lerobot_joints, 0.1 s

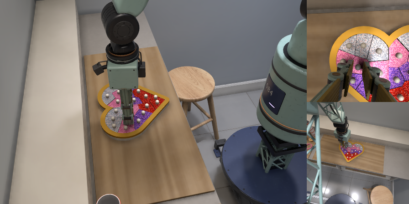R joints -5 39 116 1 24 15, 708 61 57, 0 1 -100, -18 -98 -1, 24. Torso joints 78. Base. Camera 772 752 783, -15 -70 -70, -98 22 -1
{"j1.pos": -5.0, "j2.pos": 38.9, "j3.pos": 116.5, "j4.pos": 0.9, "j5.pos": 24.5, "j6.pos": 14.7, "grip.pos": 14, "t1.pos": 77.7, "forward.pos": 0.0, "left.pos": 0.0, "turn_left.pos": 0.0}

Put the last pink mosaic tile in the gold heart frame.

{"j1.pos": -5.0, "j2.pos": 38.5, "j3.pos": 116.5, "j4.pos": 0.9, "j5.pos": 24.8, "j6.pos": 14.7, "grip.pos": 14, "t1.pos": 77.7, "forward.pos": 0.0, "left.pos": 0.2, "turn_left.pos": 0.0}
